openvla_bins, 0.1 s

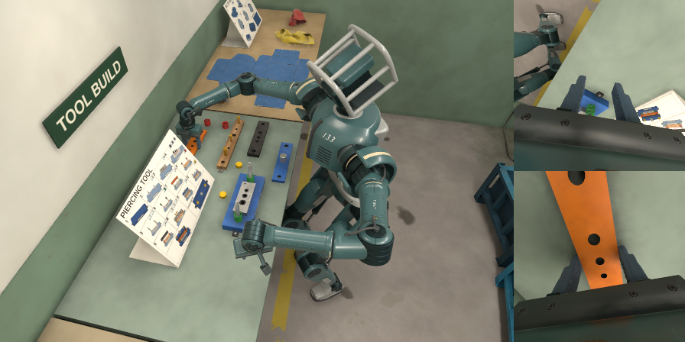R -304 -122 1619, 2 67 74, 97 18 -19, 56. L -15 263 1088, -4 47 88, -98 17 -13, 42. Base. Camera 1122, -2 -67 -74

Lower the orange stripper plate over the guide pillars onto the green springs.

128 121 120 128 128 128 106 128 128 128 128 128 128 97 128 128 128
